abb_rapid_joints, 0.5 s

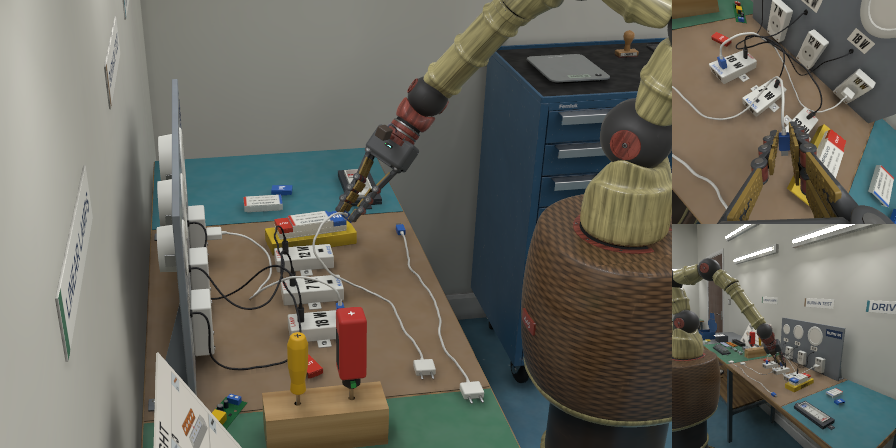R joints 46 -21 84 78 65 40 33, 500 -257 132, 61 20 -77, 64 -70 32, 16. Torso joints 232. Base. Camera 832 1417 982, -16 -87 -46, -98 18 0
MoveAbsJ [46.2,-21.3,83.5,78.2,64.8,39.9,33.0], vmax, fine, tool0;
g_MoveTo 16.4;
Set_torso [231.7];
Set_base [0.0,0.0,0.0];

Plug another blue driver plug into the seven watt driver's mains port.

MoveAbsJ [45.4,-30.7,96.6,81.9,100.9,48.2,20.1], vmax, fine, tool0;
g_MoveTo 0.0;
Set_torso [234.7];
Set_base [-0.1,0.0,0.0];
